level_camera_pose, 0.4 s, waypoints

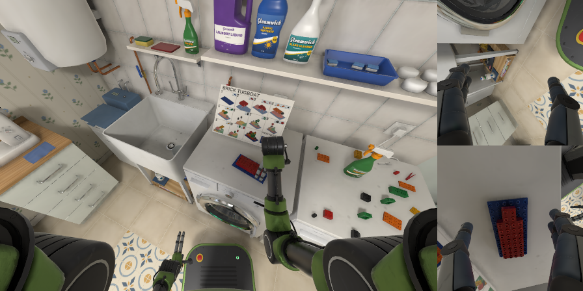R 235 668 390, -3 100 -6, -58 -6 -81, 126, tips 0 -75 146, 12 73 147, -12 73 147. L -220 1083 96, 0 69 72, 0 72 -69, 126, tips 0 75 145, 12 -74 147, -12 -74 147. Base. Head 0 52. Camera 1595, 0 78 62, 100 0 0
R559667348497600494442494419126t500500500i500500500m500500500 L445771274500569572500572431126t500500500i500500500m500500500 B500500500 E500500

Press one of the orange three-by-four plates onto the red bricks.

R569661344496600494429494430107t500512500i500488500m500488500
